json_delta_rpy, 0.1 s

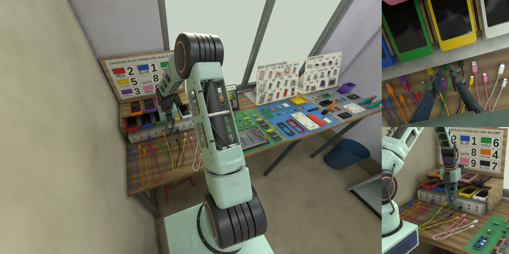R 578 46 67, 9 -1 -100, 0 -100 1, 22. Base. Camera -5 110 708, 64 -22 -74, -32 -95 0

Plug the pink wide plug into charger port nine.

{"arm": {"position": {"x": -1.6, "y": -4.8, "z": 6.0}, "rotation": {"roll": 0.1, "pitch": 0.2, "yaw": 0.0}}}
